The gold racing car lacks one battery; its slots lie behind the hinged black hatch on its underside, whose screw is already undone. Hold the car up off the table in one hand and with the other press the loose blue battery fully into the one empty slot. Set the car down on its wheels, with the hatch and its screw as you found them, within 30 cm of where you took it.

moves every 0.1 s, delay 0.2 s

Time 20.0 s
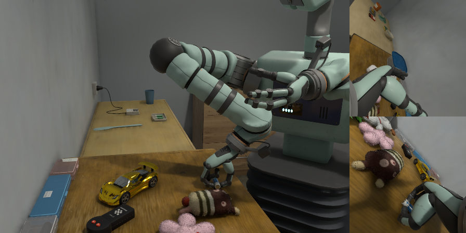C516 R526598425499600500400499493006t516525590i516550591m506538553e494515451 L537524393403486519523463590081t513510603i518411604m503411605e633538357

R495457502499502499500t498488501i498515500m500499506
R483461502496507501500t498486502i498517500m500499506
R472470502494512502500t498485508i498517506m500500505
R466479502493514502500t499486512i499517513m500500504
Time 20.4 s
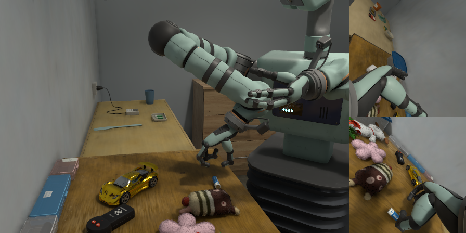C516 R524582425500600498400500496021t514515591i514561592m506537557e493504458 L537524393403485519523463590081t513510603i518411604m503411605e633538357

R464485502492514503500t500483510i499517511
R465487502492515503500t501487505i500513505
R465488502492515503500t500493501
R465488502492515503500t499496499
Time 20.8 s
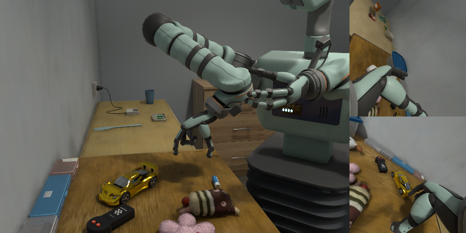C516 R508574426495599487402498517053t513495604i512585604m506536562e488499472 L537524393403486519523463590081t513510603i518411604m503411605e633538357

R466487502492515503500
R466487502492514503500
R465488501492514503500
R465491501492515503500
